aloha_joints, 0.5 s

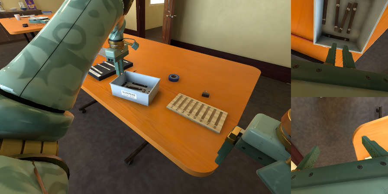R joints 130 14 -86 111 -107 112 -119, 437 -2 887, 0 -1 -100, 0 100 -1, 110. L joints 149 15 127 75 14 76 -152, 530 580 839, -1 1 -100, -92 -39 1, 17. Torso joints 109. Camera 240 64 1147, 52 58 -63, 75 -66 0
[2.608, 0.257, 2.218, 1.311, 0.252, 1.326, -2.647, 0.15, 2.265, 0.246, -1.509, 1.934, -1.875, 1.951, -2.074, 1.00, 0.109]

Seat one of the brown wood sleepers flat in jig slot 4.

[2.486, 0.306, 2.298, 1.307, 0.367, 1.178, -2.624, 0.15, 2.265, 0.246, -1.509, 1.934, -1.875, 1.952, -2.074, 1.00, 0.109]
